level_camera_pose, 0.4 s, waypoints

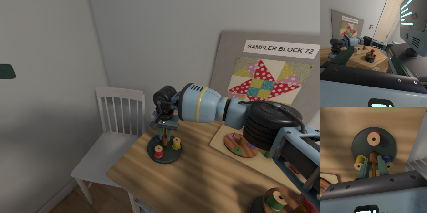R 21 457 437, 1 100 0, -96 1 29, 24. L -216 59 132, 98 7 16, 17 -12 -98, 110. Base. Camera 1336, 0 55 83, 100 0 0
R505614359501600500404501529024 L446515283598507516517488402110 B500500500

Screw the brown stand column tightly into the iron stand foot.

R506614359500600498468501595013
